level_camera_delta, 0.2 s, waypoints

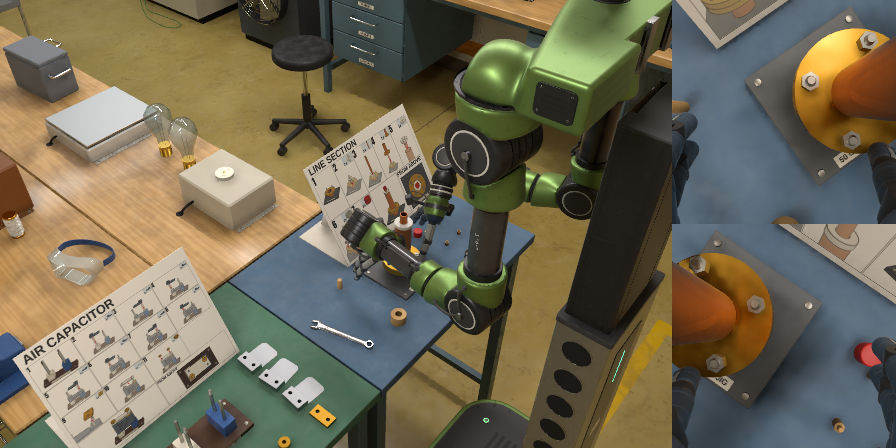R 184 1246 1346, -30 95 1, 4 0 100, 126, tips 0 -75 145, 12 74 146, -12 74 147. L 82 1247 1233, -4 95 31, 99 0 14, 126, tips 0 75 146, 12 -74 147, -12 -74 146. Base. Camera 2200, -2 66 75, 100 4 0

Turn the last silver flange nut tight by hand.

R511501519500500500499t500500500i500500500m500500500 L491501513t500499500i500501500m500500500 B500500500
